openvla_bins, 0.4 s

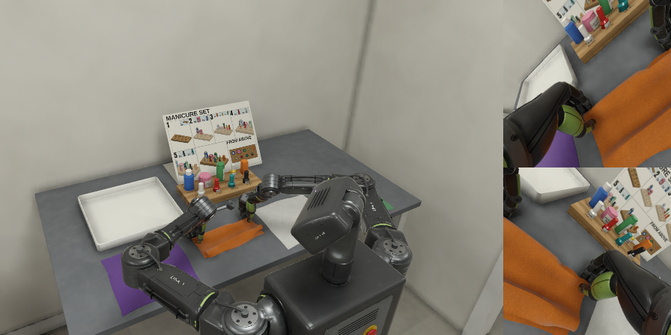R -17 190 1529, -3 87 50, -63 -41 66, 7, tips 15 35 125, 21 58 125, 4 56 126, -13 56 122, -28 55 110. L -191 245 1422, -4 86 50, 47 46 -75, 20, tips 15 -28 124, 21 -63 126, 4 -64 125, -13 -63 122, -28 -65 109. Base. Camera 967, 5 -86 -51

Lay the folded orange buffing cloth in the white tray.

128 128 128 128 128 128 0 128 127 128 128 123 128 128 123 128 128 123 128 128 125 128 128 128 128 128 128 128 2 129 119 126 128 133 127 128 131 128 128 129 128 129 130 128 128 128 128
